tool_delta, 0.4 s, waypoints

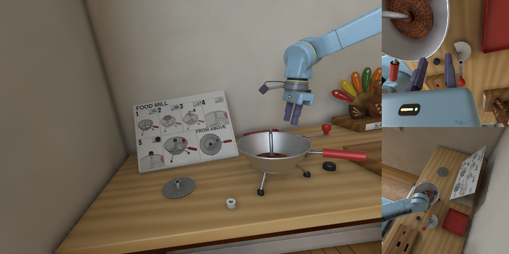R 296 175 558, -23 97 2, 6 -1 100, 36. Camera 338, -4 26 96, 99 17 0

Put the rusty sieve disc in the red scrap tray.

R589437495504527489500
